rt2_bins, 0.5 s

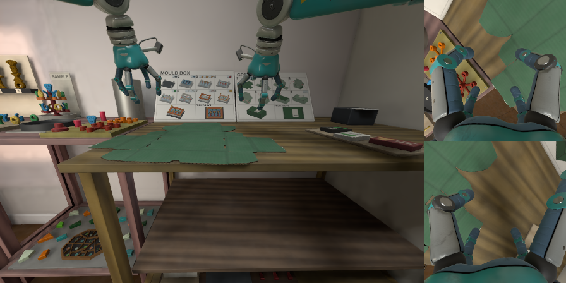R 645 -144 125, 49 -3 -87, -6 -100 1, 86, tips 0 -49 123, 103 0 102, 0 50 123, -50 0 123. L 640 216 141, 46 0 -89, 0 -100 0, 83, tips 0 47 123, 49 0 123, 0 -49 123, -49 0 123. Base. Head 0 17. Camera 171 0 125, 96 0 -30, 0 -100 0

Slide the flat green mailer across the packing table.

0 145 137 89 128 128 128 128 128 136 128 124 128 132 128 118 127 138 128 127 164 147 84 128 119 128 135 128 119 127 115 128 126 128 141 126 141 128 126 128 128 128 128 128
